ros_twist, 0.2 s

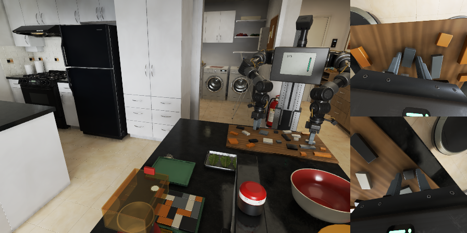R 599 -150 937, 0 0 -100, -95 30 0, 38. L 630 166 936, 0 0 -100, 100 -2 0, 38. Base. Camera 1939 39 1496, -78 -50 -36, -54 84 0

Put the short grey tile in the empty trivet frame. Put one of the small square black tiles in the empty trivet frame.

right_twist: {linear: {x: 0.001, y: 0.001, z: -0.013}, angular: {x: 0.00, y: 0.00, z: 0.00}}
right_gripper: {position: 0.038}
left_twist: {linear: {x: 0.001, y: 0.000, z: -0.012}, angular: {x: 0.00, y: 0.00, z: 0.00}}
left_gripper: {position: 0.038}
cmd_vel: {linear: {x: 0.000, y: 0.000}, angular: {z: 0.00}}
